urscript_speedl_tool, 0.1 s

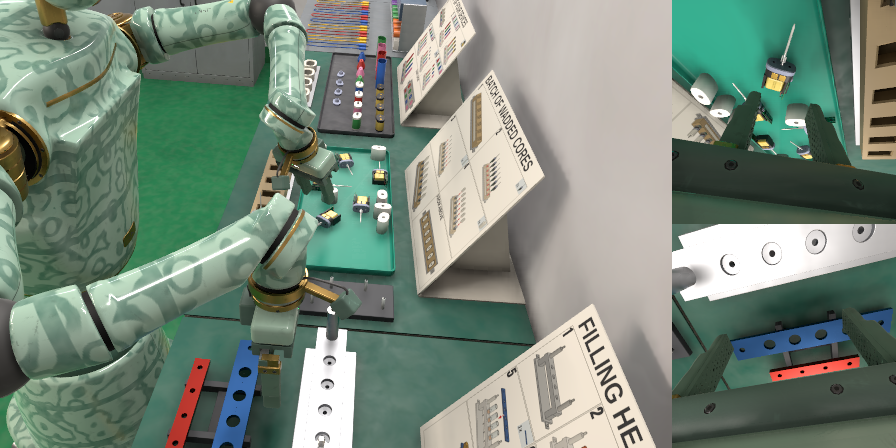R -44 578 464, 0 100 0, -6 0 -100, 110. L -4 595 887, 26 92 30, -80 4 59, 46. Base. Camera 678, 3 60 80, 100 -5 0

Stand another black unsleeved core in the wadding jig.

speedl(in_tool([0.000, 0.000, 0.000, 0.00, 0.00, 0.00]), a=5) # right
rq_move(0) # right
speedl(in_tool([0.014, -0.023, 0.075, -0.04, -0.39, 0.16]), a=5) # left
rq_move(148) # left
set_base([0.000, 0.000, 0.00])
